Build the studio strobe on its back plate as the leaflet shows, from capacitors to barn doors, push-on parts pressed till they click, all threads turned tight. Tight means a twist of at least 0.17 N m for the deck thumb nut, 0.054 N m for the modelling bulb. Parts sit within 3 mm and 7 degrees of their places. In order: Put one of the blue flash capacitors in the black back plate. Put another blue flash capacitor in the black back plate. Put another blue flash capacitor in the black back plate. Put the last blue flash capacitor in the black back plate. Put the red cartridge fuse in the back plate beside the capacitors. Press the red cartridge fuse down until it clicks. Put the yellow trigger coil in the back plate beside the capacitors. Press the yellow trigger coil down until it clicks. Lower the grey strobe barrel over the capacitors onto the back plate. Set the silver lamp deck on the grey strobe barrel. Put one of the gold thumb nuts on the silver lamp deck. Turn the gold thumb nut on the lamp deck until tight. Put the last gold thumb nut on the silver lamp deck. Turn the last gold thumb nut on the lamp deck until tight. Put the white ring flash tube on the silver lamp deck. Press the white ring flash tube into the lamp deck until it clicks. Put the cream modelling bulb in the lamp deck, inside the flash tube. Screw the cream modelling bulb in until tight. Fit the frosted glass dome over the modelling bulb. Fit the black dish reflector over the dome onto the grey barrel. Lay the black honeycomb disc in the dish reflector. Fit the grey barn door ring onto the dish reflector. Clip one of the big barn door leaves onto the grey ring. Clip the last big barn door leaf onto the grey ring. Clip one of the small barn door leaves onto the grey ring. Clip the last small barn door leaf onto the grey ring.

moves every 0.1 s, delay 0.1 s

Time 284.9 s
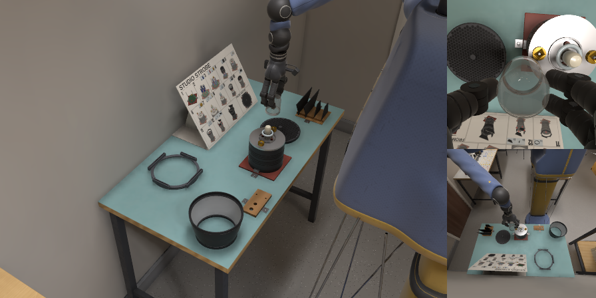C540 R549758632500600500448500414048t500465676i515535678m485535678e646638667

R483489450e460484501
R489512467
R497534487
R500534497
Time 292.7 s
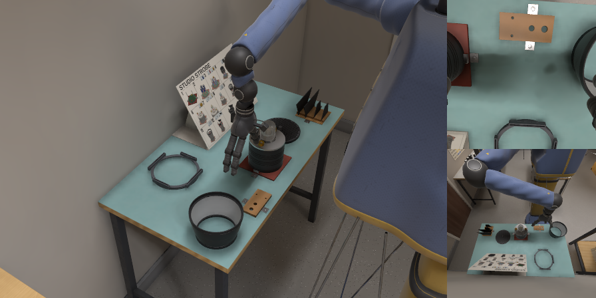C540 R517772565500600499448500415152t500408677i515590678m485590678e572650650

R474517450e456520467
R474517450e458518465
R475516451e460516463
R477514456e459499463
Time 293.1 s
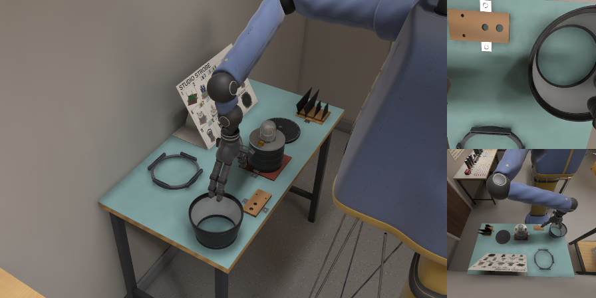C540 R505781543500600500448500415152t500408677i515590678m485590678e550659633

R480513462e465495467
R485509472
R492505481
R496501491
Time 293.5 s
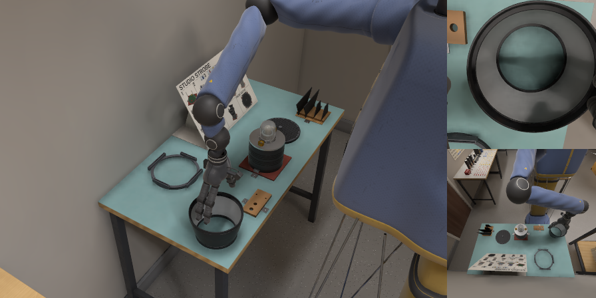C540 R496787526500600501448501415152t500408677i515590678m485590678e534660618

hold
hold
hold
Rt500500499
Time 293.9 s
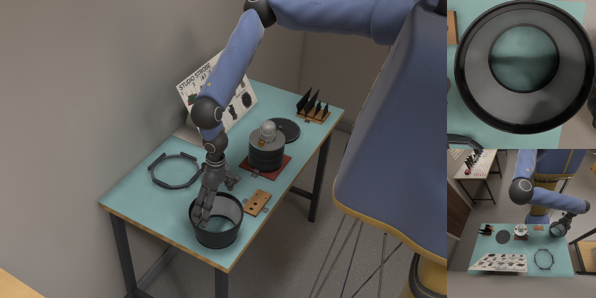C540 R495787524500600500448500415152t500408677i515590678m485590678e533661616

Rt500495497i500505498m500505498
Rt500486491i500514492m500514492
Rt500477484i500523486m500523486
Rt500478482i500524484m500524484
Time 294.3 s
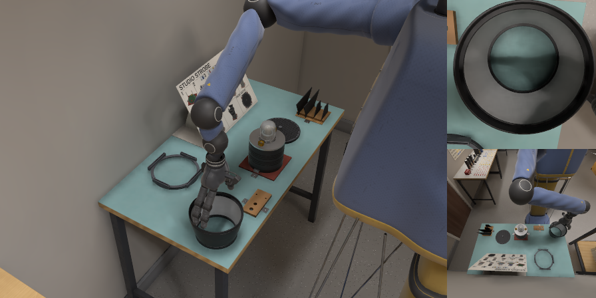C540 R495787524500600500448500415152t500400672i515598674m485598674e533661616

Rt500485487
hold
hold
hold
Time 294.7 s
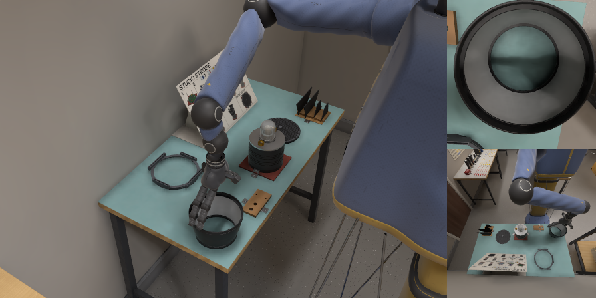C540 R495787524500600500448500415152t500382657i515617661m485617661e533661617

R501510496
R502520494
R501521496
R500516499
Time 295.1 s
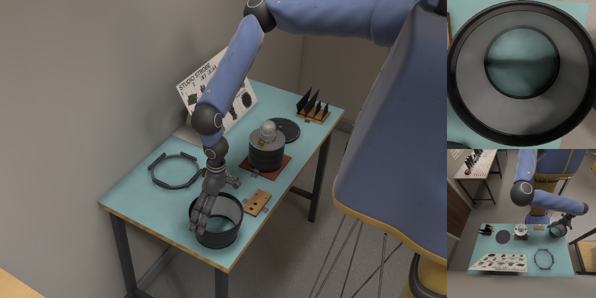C540 R495793523500600500448500415152t500381656i515618660m485618660e533664615

R501509499
hold
hold
hold
Rt500505505i500495503m500494503
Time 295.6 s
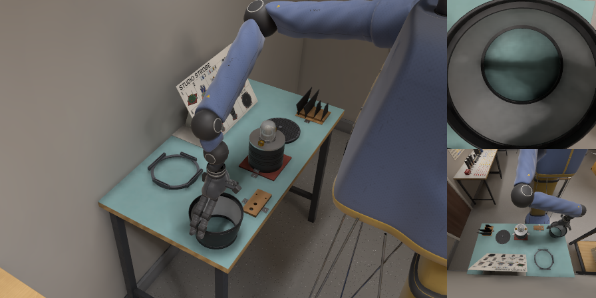C540 R495797523500600500448500415152t500381656i515618660m485618660e534668614

hold
Rt500504504i500495503m500494503
Rt500505504i500495502m500495503
Rt500505504i500496502m500495504
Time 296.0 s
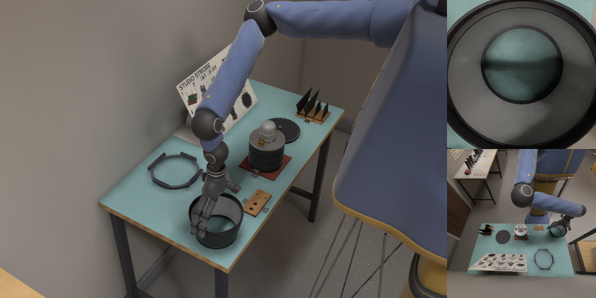C540 R495797523500600500448500415152t500386661i515614663m485612663e534668615

Rt500505504i500496503m500495504
Rt500504504i500495504m500495504
Rt500504503m500495504
Rt500504504i500494505m500495504
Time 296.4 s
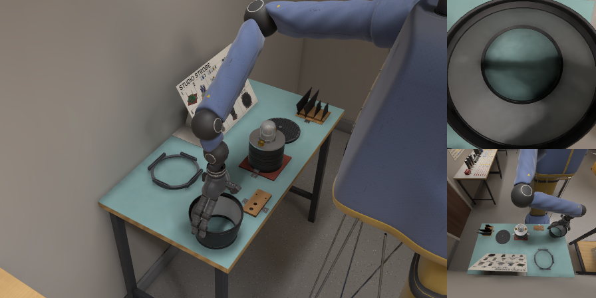C540 R495797523500600500448500415152t500391665i515609666m485607667e534668615

Rt500506504i500495504m500495504
Rt500505504i500495504m500494504
Rt500508505i500493504m500494504
Rt500501501i500493504m500499501
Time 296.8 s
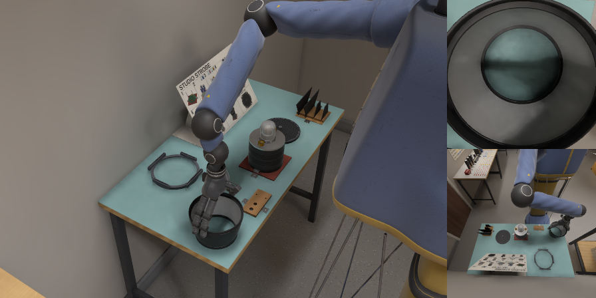C540 R495797523500600500448500415152t500396670i515602671m485602672e534668615

Rt500507504i500495503m500494503
Rt500519508i500485506m500483507
Rt500533512i500475509m500473510
Rt500538512i500471510m500470510
Rm500470510
Rm500470510
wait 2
R501487501e499488503
R504473505
